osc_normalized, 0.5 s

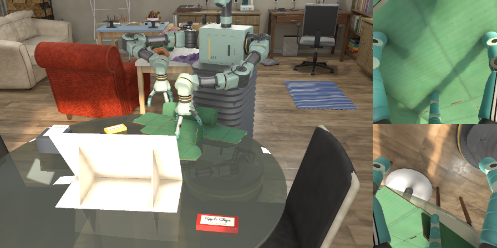R 376 -238 28, 0 0 -100, -32 95 0, 141, tips 0 -79 146, 68 39 147, -67 39 146. L 592 9 14, 0 0 -100, 100 -3 0, 142, tips 0 82 146, 72 -42 146, -72 -42 146. Base. Camera 2006 712 762, -82 -40 -41, -44 90 -2

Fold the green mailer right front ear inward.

[0.290, -0.022, -0.001, 0.003, 0.003, 0.313, -0.99, 0.000, 0.000, 0.000, 0.000, 0.000, 0.000, -0.007, -0.003, 0.001, 0.000, 0.000, 0.000, 0.000, 0.000, 0.000, -0.89, 0.000, 0.000, 0.000, 0.000, 0.000, 0.000, -0.001, 0.008, -0.001, 0.000, 0.000, 0.000]
